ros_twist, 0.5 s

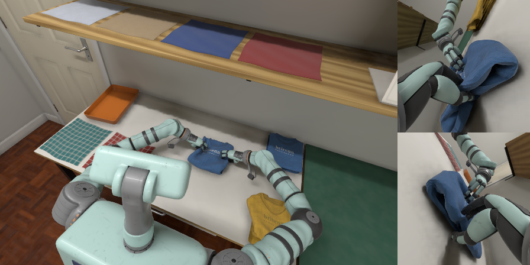R 611 -105 819, 25 34 -91, 0 94 35, 31, tips 10 18 104, 18 62 105, 4 60 105. L 614 25 822, 24 -36 -90, 4 93 -37, 1, tips 12 -29 105, 18 -43 106, 3 -43 106. Base. Camera 7 -157 1641, 64 22 -74, 38 -92 5

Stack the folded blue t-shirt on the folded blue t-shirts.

right_twist: {linear: {x: 0.000, y: 0.014, z: 0.001}, angular: {x: 0.23, y: 0.00, z: 0.00}}
right_gripper: {position: 0.015}
right_thumb: {thumb_x: 0.000, thumb_y: 0.012, thumb_z: 0.001}
right_index: {index_x: 0.000, index_y: -0.017, index_z: 0.000}
right_middle: {middle_x: 0.000, middle_y: -0.016, middle_z: 0.000}
left_twist: {linear: {x: 0.000, y: 0.000, z: 0.000}, angular: {x: 0.00, y: 0.00, z: 0.00}}
left_gripper: {position: 0.000}
left_thumb: {thumb_x: 0.000, thumb_y: 0.000, thumb_z: 0.000}
left_index: {index_x: 0.000, index_y: 0.000, index_z: 0.000}
left_middle: {middle_x: 0.000, middle_y: 0.000, middle_z: 0.000}
cmd_vel: {linear: {x: 0.000, y: 0.000}, angular: {z: 0.000}}
